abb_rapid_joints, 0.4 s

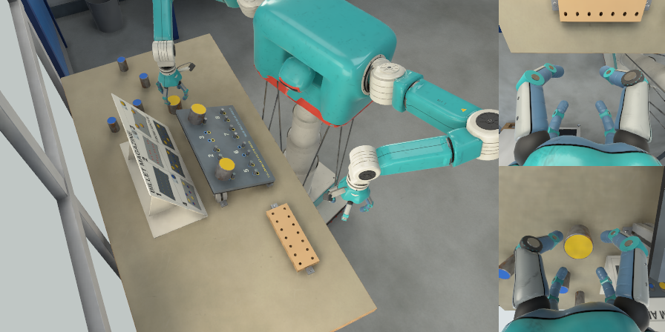R joints 61 86 -80 121 84 -66 24, 358 -382 92, 0 1 -100, 91 42 1, 73, tips 0 -44 124, 43 0 123, 0 43 123, -44 0 124. L joints 95 102 -99 130 -80 75 -21, 324 401 216, 1 1 -100, 43 -90 0, 70, tips 0 42 123, 42 0 123, 0 -42 123, -42 0 123. Torso joints 512. Base. Camera 926 605 1303, -38 -38 -84, -71 70 0
T_ROB_R: MoveAbsJ [61.2,86.3,-80.1,121.0,83.6,-66.2,24.4], vmax, fine, tool0;
T_ROB_R: g_MoveTo 73.5;
T_ROB_R: Set_thumb [0.0,-43.6,123.5];
T_ROB_R: Set_index [43.5,0.0,123.2];
T_ROB_R: Set_middle [0.0,43.3,123.1];
T_ROB_R: Set_ring [-43.9,0.0,123.6];
T_ROB_L: MoveAbsJ [95.1,102.2,-98.7,130.2,-80.5,74.6,-21.2], vmax, fine, tool0;
T_ROB_L: g_MoveTo 70.2;
T_ROB_L: Set_thumb [0.0,41.9,122.9];
T_ROB_L: Set_index [42.2,0.0,122.9];
T_ROB_L: Set_middle [0.0,-41.7,123.3];
T_ROB_L: Set_ring [-41.7,0.0,123.4];
Set_torso [511.7];
Set_base [0.0,0.0,0.0];

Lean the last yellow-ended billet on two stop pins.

T_ROB_R: MoveAbsJ [60.4,85.7,-80.5,119.8,82.7,-65.7,23.9], vmax, fine, tool0;
T_ROB_R: g_MoveTo 74.1;
T_ROB_R: Set_thumb [0.0,-43.6,123.6];
T_ROB_R: Set_index [43.8,0.0,123.3];
T_ROB_R: Set_middle [0.0,44.0,123.9];
T_ROB_R: Set_ring [-43.8,0.0,123.7];
T_ROB_L: g_MoveTo 69.8;
T_ROB_L: Set_thumb [0.0,41.7,122.8];
T_ROB_L: Set_index [42.3,0.0,123.0];
T_ROB_L: Set_middle [0.0,-41.6,123.4];
